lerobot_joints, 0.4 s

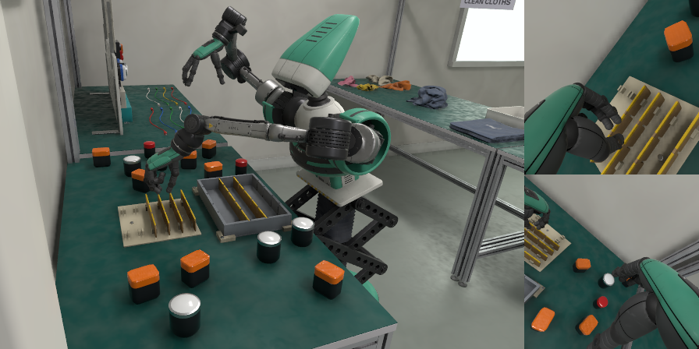R joints 154 61 -82 115 102 -103 56, 423 -196 337, 0 0 -100, 100 0 0, 96, tips 15 -12 123, 21 106 124, 4 106 125, -13 107 122, -28 104 102. L joints 130 35 -108 92 91 -52 30, 635 57 101, -1 -1 -100, -87 49 0, 12, tips 15 -33 124, 23 -61 126, 7 -60 125, -10 -40 66, -22 -39 60. Torso joints 123. Camera 864 1050 590, -43 -81 -40, -89 45 5
{"right_j1.pos": 154.0, "right_j2.pos": 60.6, "right_j3.pos": -82.2, "right_j4.pos": 115.5, "right_j5.pos": 101.7, "right_j6.pos": -102.7, "right_j7.pos": 56.5, "right_grip.pos": 100, "right_thumb_x.pos": 14.9, "right_thumb_y.pos": -12.0, "right_thumb_z.pos": 123.1, "right_index_x.pos": 21.1, "right_index_y.pos": 105.6, "right_index_z.pos": 124.2, "right_middle_x.pos": 3.9, "right_middle_y.pos": 106.3, "right_middle_z.pos": 125.3, "right_ring_x.pos": -12.6, "right_ring_y.pos": 106.7, "right_ring_z.pos": 121.6, "right_little_x.pos": -28.2, "right_little_y.pos": 104.3, "right_little_z.pos": 102.2, "left_j1.pos": 129.9, "left_j2.pos": 35.3, "left_j3.pos": -108.1, "left_j4.pos": 91.8, "left_j5.pos": 91.1, "left_j6.pos": -51.6, "left_j7.pos": 30.3, "left_grip.pos": 13, "left_thumb_x.pos": 15.4, "left_thumb_y.pos": -33.1, "left_thumb_z.pos": 124.2, "left_index_x.pos": 23.3, "left_index_y.pos": -60.8, "left_index_z.pos": 125.8, "left_middle_x.pos": 6.6, "left_middle_y.pos": -60.1, "left_middle_z.pos": 125.1, "left_ring_x.pos": -10.1, "left_ring_y.pos": -40.1, "left_ring_z.pos": 66.1, "left_little_x.pos": -21.5, "left_little_y.pos": -39.4, "left_little_z.pos": 59.6, "t1.pos": 123.2}

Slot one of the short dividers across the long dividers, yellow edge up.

{"right_j1.pos": 153.8, "right_j2.pos": 60.6, "right_j3.pos": -82.3, "right_j4.pos": 115.6, "right_j5.pos": 101.7, "right_j6.pos": -102.5, "right_j7.pos": 56.6, "right_grip.pos": 100, "right_thumb_x.pos": 14.9, "right_thumb_y.pos": -12.0, "right_thumb_z.pos": 123.1, "right_index_x.pos": 21.1, "right_index_y.pos": 105.6, "right_index_z.pos": 124.3, "right_middle_x.pos": 3.9, "right_middle_y.pos": 106.3, "right_middle_z.pos": 125.3, "right_ring_x.pos": -12.6, "right_ring_y.pos": 106.7, "right_ring_z.pos": 121.6, "right_little_x.pos": -28.2, "right_little_y.pos": 104.3, "right_little_z.pos": 102.2, "left_j1.pos": 130.5, "left_j2.pos": 24.5, "left_j3.pos": -114.6, "left_j4.pos": 83.5, "left_j5.pos": 81.7, "left_j6.pos": -56.4, "left_j7.pos": 58.8, "left_grip.pos": 13, "left_thumb_x.pos": 15.4, "left_thumb_y.pos": -32.9, "left_thumb_z.pos": 124.3, "left_index_x.pos": 23.3, "left_index_y.pos": -60.6, "left_index_z.pos": 125.8, "left_middle_x.pos": 6.6, "left_middle_y.pos": -60.2, "left_middle_z.pos": 125.0, "left_ring_x.pos": -10.1, "left_ring_y.pos": -40.1, "left_ring_z.pos": 66.2, "left_little_x.pos": -21.4, "left_little_y.pos": -39.5, "left_little_z.pos": 59.6, "t1.pos": 124.2}
